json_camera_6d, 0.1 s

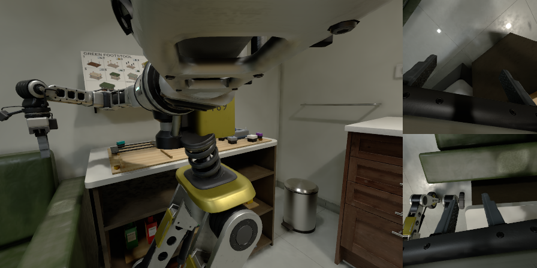R -527 64 608, 5 98 18, -61 -11 78, 42. L -267 157 35, 4 98 18, 90 4 -43, 110. Base. Camera 1075, -4 -98 -18
{"right": {"position": [-0.527, 0.064, 0.608], "rotation": [-0.789, 0.144, -0.597, -0.613, -0.112, 0.782], "gripper": 0.042}, "left": {"position": [-0.267, 0.157, 0.035], "rotation": [0.429, -0.181, 0.885, 0.902, 0.038, -0.429], "gripper": 0.110}, "base": [0.000, 0.000, 0.000]}

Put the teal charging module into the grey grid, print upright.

{"right": {"position": [-0.527, 0.064, 0.609], "rotation": [-0.789, 0.143, -0.598, -0.613, -0.111, 0.782], "gripper": 0.042}, "left": {"position": [-0.267, 0.156, 0.036], "rotation": [0.429, -0.180, 0.885, 0.902, 0.037, -0.429], "gripper": 0.110}, "base": [0.000, 0.000, -0.098]}
